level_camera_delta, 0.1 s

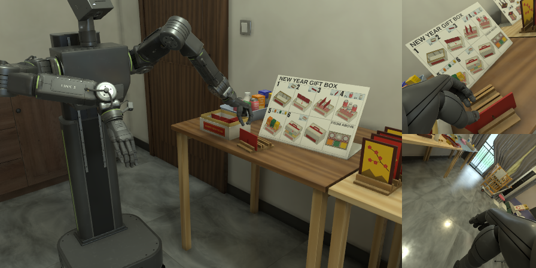R -235 461 1049, 0 100 0, 57 0 -82, 81, tips 13 -10 103, 18 89 104, 3 90 105, -11 90 102, -24 88 86. L 179 515 1512, 14 98 -15, -87 5 -49, 14, tips 13 -26 104, 20 -53 105, 5 -53 105, -8 -34 56, -18 -33 50. Base. Camera 1386, -1 35 94, 100 2 0

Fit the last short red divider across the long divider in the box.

R500500500500500500500 L501518499500500500501t500500500i500500500m500500500r500500500l500500499 B500500500
